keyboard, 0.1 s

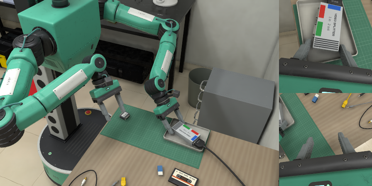R -93 754 747, 36 85 -40, -74 0 -67, 62. L 167 912 821, 48 73 -49, -71 0 -70, 70. Camera 932, 0 66 75, 100 0 0

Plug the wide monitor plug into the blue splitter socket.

L> r4
